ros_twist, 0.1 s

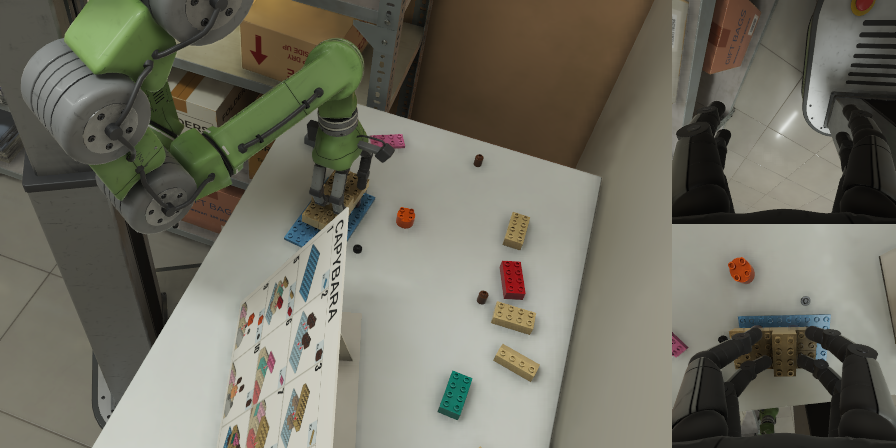R 295 -108 883, 10 -7 -99, -62 -79 0, 47, tips 18 -32 146, 18 32 146, -18 23 144, -18 -23 144. L -25 261 485, -8 13 -99, 0 -99 -13, 126, tips 18 74 147, 18 -74 147, -18 -74 147, -18 74 147. Base. Camera 85 -873 1815, 16 59 -79, 98 -18 6

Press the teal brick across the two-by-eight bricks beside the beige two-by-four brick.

right_twist: {linear: {x: 0.005, y: 0.001, z: 0.090}, angular: {x: 0.00, y: 0.00, z: 0.00}}
right_gripper: {position: 0.048}
right_thumb: {thumb_x: 0.000, thumb_y: 0.000, thumb_z: 0.000}
right_index: {index_x: 0.000, index_y: 0.000, index_z: 0.000}
right_middle: {middle_x: 0.000, middle_y: 0.000, middle_z: 0.000}
right_ring: {ring_x: 0.000, ring_y: -0.010, ring_z: 0.004}
left_twist: {linear: {x: 0.000, y: 0.000, z: 0.000}, angular: {x: 0.00, y: 0.00, z: 0.00}}
left_gripper: {position: 0.126}
left_thumb: {thumb_x: 0.000, thumb_y: 0.000, thumb_z: 0.000}
left_index: {index_x: 0.000, index_y: 0.000, index_z: 0.000}
left_middle: {middle_x: 0.000, middle_y: 0.000, middle_z: 0.000}
left_ring: {ring_x: 0.000, ring_y: 0.000, ring_z: 0.000}
cmd_vel: {linear: {x: 0.000, y: 0.000}, angular: {z: 0.00}}
